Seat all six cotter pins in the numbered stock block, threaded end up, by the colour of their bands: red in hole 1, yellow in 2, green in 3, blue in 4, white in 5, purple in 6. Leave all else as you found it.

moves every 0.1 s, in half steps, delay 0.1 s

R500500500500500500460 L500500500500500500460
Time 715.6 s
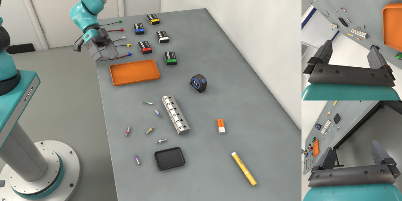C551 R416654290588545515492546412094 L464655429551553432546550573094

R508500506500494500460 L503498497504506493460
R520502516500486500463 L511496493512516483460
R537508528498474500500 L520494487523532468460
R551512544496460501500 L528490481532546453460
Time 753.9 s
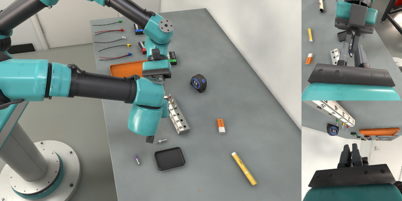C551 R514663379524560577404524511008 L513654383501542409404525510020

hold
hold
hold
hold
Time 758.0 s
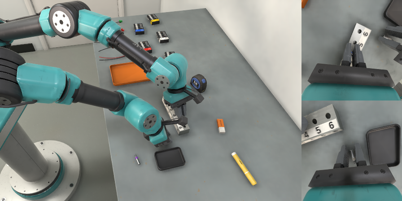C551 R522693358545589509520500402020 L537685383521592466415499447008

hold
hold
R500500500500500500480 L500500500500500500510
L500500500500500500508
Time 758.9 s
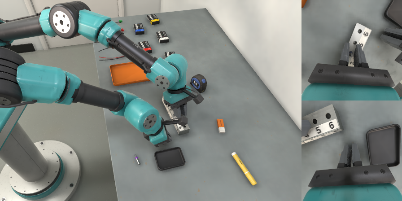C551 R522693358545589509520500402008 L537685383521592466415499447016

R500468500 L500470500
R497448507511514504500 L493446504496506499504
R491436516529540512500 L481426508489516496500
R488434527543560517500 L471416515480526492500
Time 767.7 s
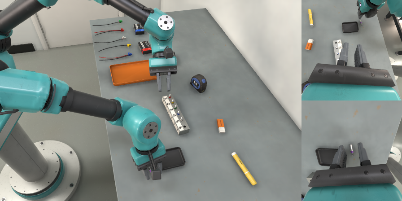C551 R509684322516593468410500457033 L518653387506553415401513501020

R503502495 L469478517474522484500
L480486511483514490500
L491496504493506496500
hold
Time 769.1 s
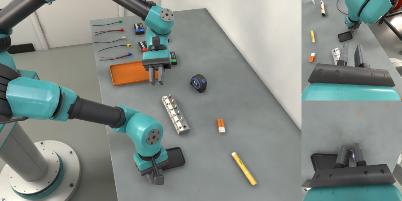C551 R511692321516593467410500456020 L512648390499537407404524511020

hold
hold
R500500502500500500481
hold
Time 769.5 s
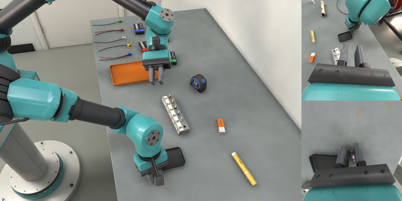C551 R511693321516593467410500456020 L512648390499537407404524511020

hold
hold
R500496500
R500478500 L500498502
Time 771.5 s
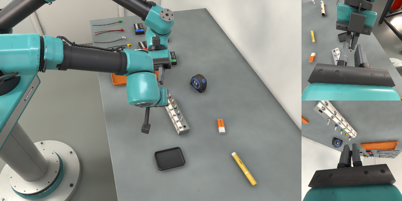C551 R514662378526584548404524511008 L512648390499537407404524511020

hold
L501506496498500500500
L501512487
L504522481498498500500
L505524476
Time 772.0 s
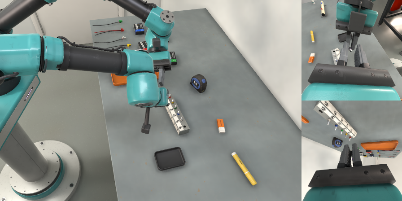C551 R514662378526584548404524511008 L512650389499537407404524511020

L503522479
L502516483
hold
L500502498
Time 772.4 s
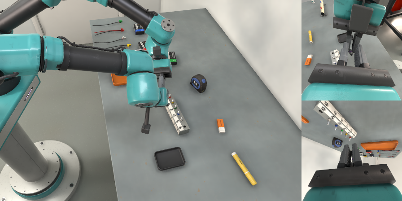C551 R514662378526584548404524511008 L513654384499536407403524510020

L500500500500500498480
hold
hold
hold
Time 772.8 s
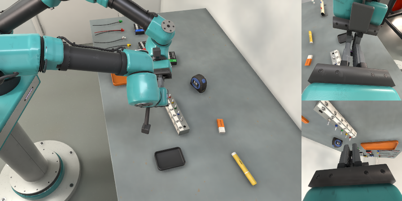C551 R514662378526584548404524511008 L513655384500536407404525510008

hold
hold
R498500500500500500512
hold
L500500500
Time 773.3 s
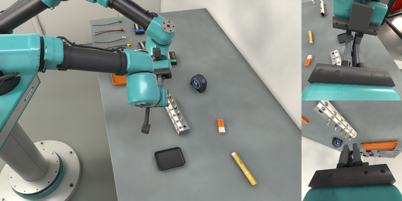C551 R513662378526584548404524511015 L513655384500536407404525510008

hold
R499496494500500500540 L499492506500500502500
R496488484500500500540 L502480518503498503500
R487480472498500499540 L514478515513488511500
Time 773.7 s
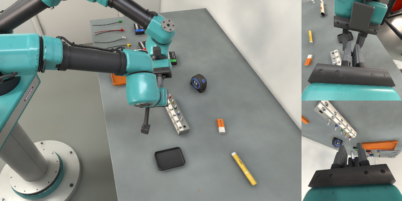C551 R513662377526584548404524511033 L513653385500536407403524510008

R474478459494502499540 L534492498528474522500
R458476450487506499540 L548508478537464528500
R445478449481508496538 L556520468540458530500
R435482451474510496500 L559528464539454528500
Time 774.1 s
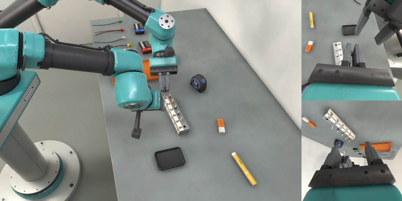C551 R506657368529586542404526512069 L521653384509556418400507494008

R431486452472512496500 L561534461538452524500
R430490455472512496500 L560540459538450520500
R430492457472510496500 L558546458535448517500
R436492462475510498500 L554556461530450514500
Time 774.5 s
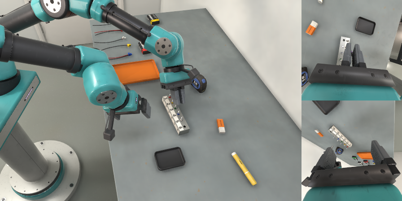C551 R493654359534591523406531514094 L532659377520577440407495464008

R441494467477510497500 L547568464527454510500
R453496474481508496500 L533568474519466504500
R465498481485506497500 L515560486508484500500
R479500488492504500500 L505542497
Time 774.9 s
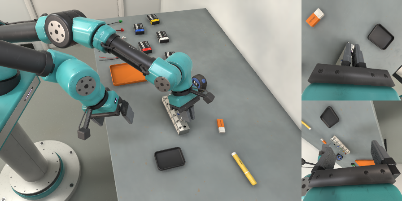C551 R479653351537593503408537514094 L542674370529589465424499435008

R493500496496502501500 L502518500
hold
R500500500
hold
L500504500
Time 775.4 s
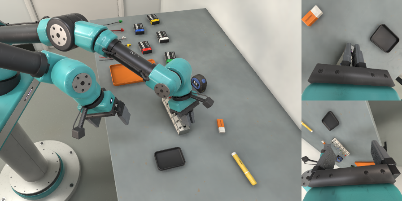C551 R477653350537593500408537514094 L542678370529589465424499435008

L500508498502500500500
L498510499
L498510500
L500512502
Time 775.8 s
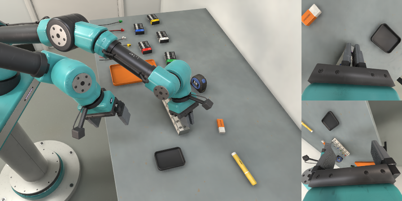C551 R477653350537593500408537514094 L542680369530589466424500435008

L502516500
L500520500
L500516500
L500512500
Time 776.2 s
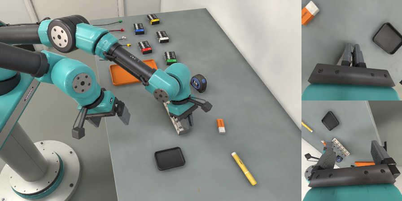C551 R477653350537593500408537514094 L542683369530589466424500435008

L500512500
L500508500
hold
hold
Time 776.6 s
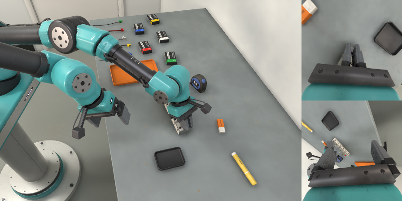C551 R477653350537593500408537514094 L542685369530589466424500435008

L500500500500500500510
L500500500500500500508
hold
hold
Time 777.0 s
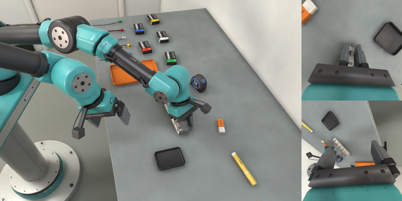C551 R477653350537593500408537514094 L542685369530589466424500435016

L500490500
L500470500
L490446511502498500540
L473428527506498499540
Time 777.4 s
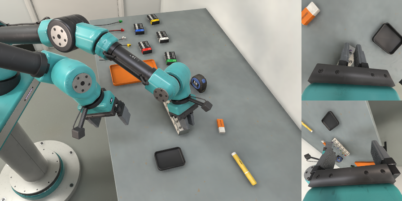C551 R477653350537593500408537514094 L542682369530589465424500435016

L457424545508496498540
L444434560512494499540
L434444571514494499540
L427448574516494498540
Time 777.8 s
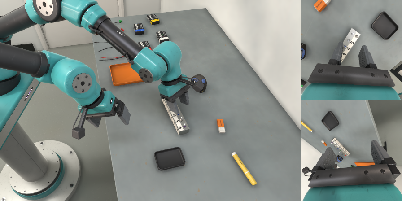C551 R477653350537593500408537514094 L532665381532591474427506432048

L427452576516494498540
L429458574516494498533
L438466568514494499500
L454476550510496500500
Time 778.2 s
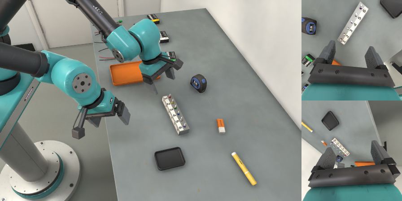C551 R477653350537593500408537514094 L516655397535592486430516430084

L472488531506498501500
L489496513
hold
hold
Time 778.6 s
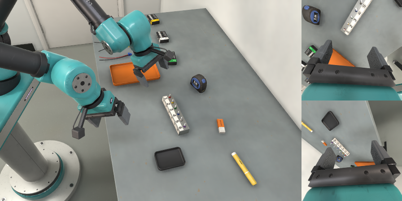C551 R477653350537593500408537514094 L511652403536593490431519430094

hold
hold
hold
hold
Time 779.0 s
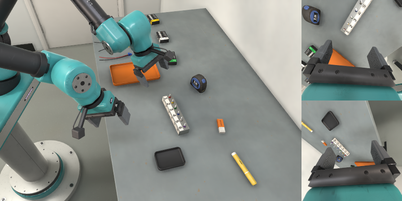C551 R477653350537593500408537514094 L511652403535593490431518430094

hold
hold
hold
hold
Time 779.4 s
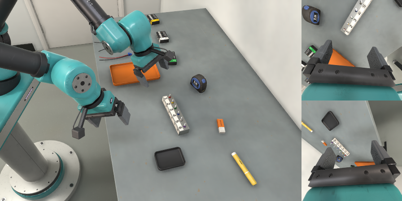C551 R477653350537593500408537514094 L511653403535593490431518430094

done
